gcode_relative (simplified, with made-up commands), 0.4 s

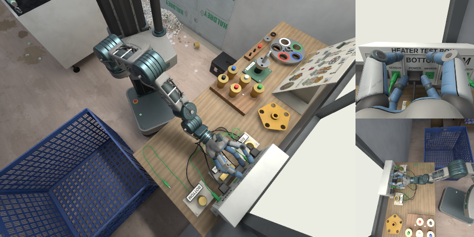R 828 161 164, 93 36 -1, 25 -67 -70, 66, tips 0 -51 157, 51 0 158, 0 35 153, -35 0 153. Base. Camera 798 -79 834, -36 14 -92, 41 91 -2

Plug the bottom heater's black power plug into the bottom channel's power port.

G91 G1 X0.0 Y0.0 Z0.0 A0.0 B0.0 C0.0 S73.8
M100 (middle) 0.0 11.8 4.0
M100 (ring) -12.1 0.0 4.3
